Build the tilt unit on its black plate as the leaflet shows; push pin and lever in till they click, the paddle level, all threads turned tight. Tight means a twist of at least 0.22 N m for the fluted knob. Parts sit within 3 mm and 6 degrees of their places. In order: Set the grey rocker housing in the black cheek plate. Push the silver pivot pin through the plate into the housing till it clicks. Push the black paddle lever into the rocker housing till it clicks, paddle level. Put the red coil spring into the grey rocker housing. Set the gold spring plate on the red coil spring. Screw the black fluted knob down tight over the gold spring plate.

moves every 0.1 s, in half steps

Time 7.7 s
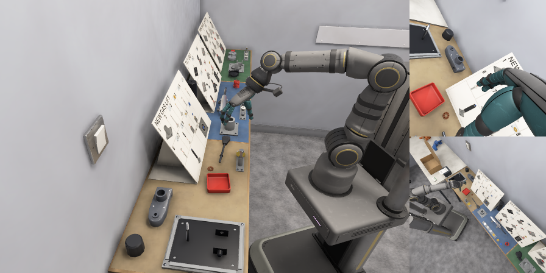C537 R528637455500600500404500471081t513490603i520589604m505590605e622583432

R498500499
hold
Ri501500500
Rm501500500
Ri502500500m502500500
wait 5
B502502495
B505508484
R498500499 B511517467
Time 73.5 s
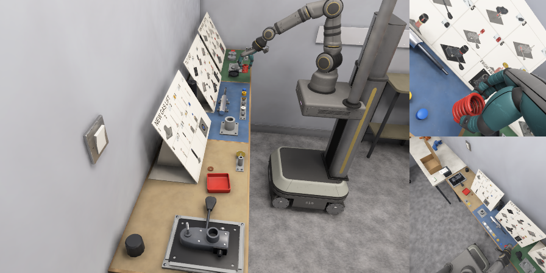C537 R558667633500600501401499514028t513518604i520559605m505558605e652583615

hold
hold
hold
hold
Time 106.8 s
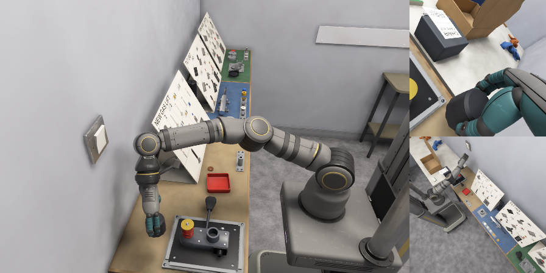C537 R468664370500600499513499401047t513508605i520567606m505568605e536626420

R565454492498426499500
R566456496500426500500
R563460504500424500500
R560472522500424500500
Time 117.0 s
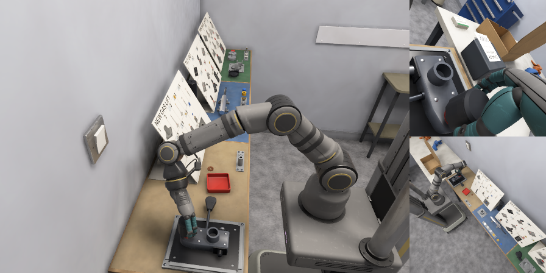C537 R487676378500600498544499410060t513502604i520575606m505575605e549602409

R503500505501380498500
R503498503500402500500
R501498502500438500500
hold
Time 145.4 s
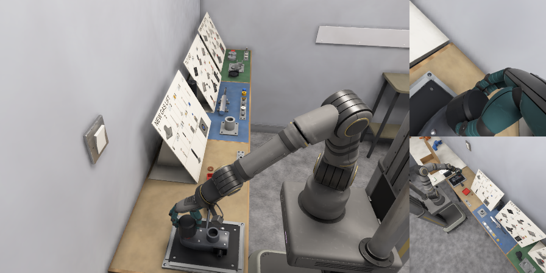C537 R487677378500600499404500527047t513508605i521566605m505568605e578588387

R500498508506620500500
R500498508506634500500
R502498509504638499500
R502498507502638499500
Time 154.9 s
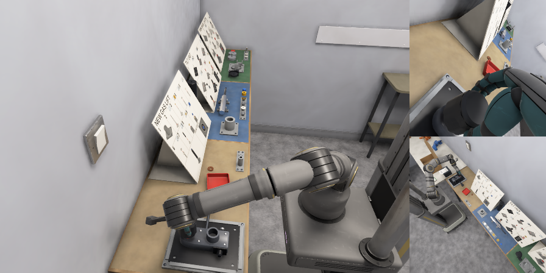C537 R487676379501600501518499598050t500506603i522568605m506568605e560610366

Rt509489501i499512500m500512500
Rt511490501
Rt508496501
Rt504501500i499502500m499502500
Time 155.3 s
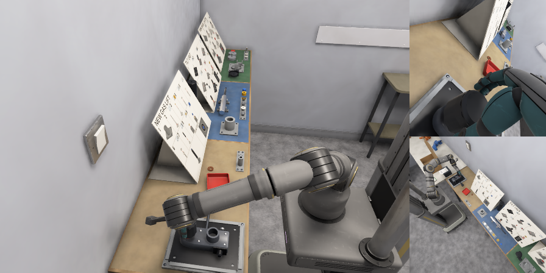C537 R487677379501600501518499598069t512497604i521579605m506579605e559611366

hold
Rt501502500
hold
R499494502
R499474502
R503450503
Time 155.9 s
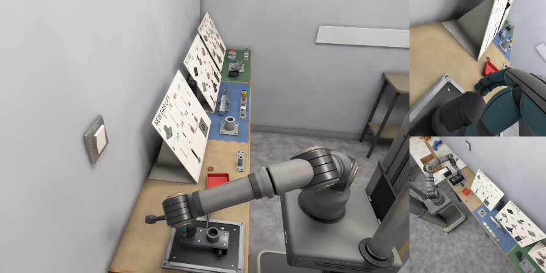C537 R487675379501600501518499598068t512499604i520579605m505579605e560610366

R517432507
R536424512
R565426519
R585436524
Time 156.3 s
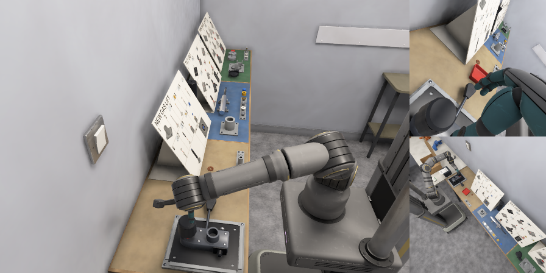C537 R495661381501600501518499598068t512499604i520579605m505579605e566602369

R585450524
R567466521
R538480513
R515492506
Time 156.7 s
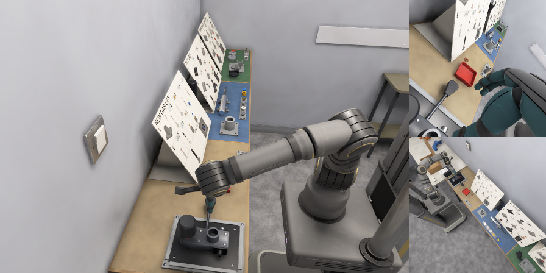C537 R505656384500600501518499598068t512499604i520579605m505579605e577593376

hold
hold
hold
hold
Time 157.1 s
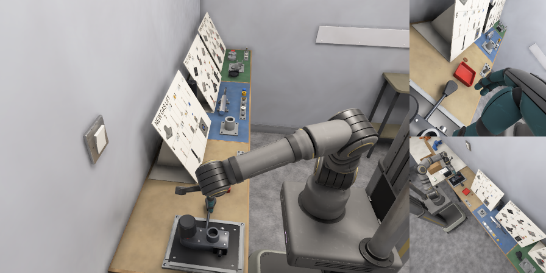C537 R506655384501600501518499598068t512499604i520579605m505579605e578592376

hold
hold
hold
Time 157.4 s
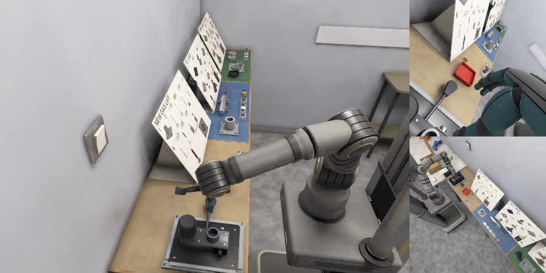C537 R506655384501600501518499598068t512499604i520579605m505579605e578593376

R499500502
hold
hold
hold
R499500502
done
